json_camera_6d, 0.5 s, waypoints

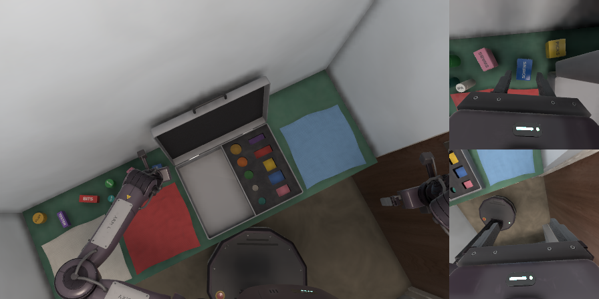R 502 131 969, 0 18 98, 97 -24 4, 110. L -243 86 1259, -7 -7 99, 96 -27 5, 53. Base. Camera 2110, 0 -18 -98
{"right": {"position": [0.502, 0.131, 0.969], "rotation": [-0.239, -0.955, 0.174, 0.971, -0.235, 0.045], "gripper": 0.110}, "left": {"position": [-0.243, 0.086, 1.259], "rotation": [-0.268, -0.959, -0.087, 0.961, -0.273, 0.050], "gripper": 0.053}, "base": [0.000, 0.000, 0.000]}

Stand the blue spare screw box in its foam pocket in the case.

{"right": {"position": [0.502, 0.131, 0.969], "rotation": [-0.239, -0.955, 0.174, 0.971, -0.235, 0.046], "gripper": 0.110}, "left": {"position": [-0.243, 0.084, 1.285], "rotation": [-0.276, -0.957, -0.086, 0.958, -0.281, 0.051], "gripper": 0.050}, "base": [0.000, 0.000, 0.000]}
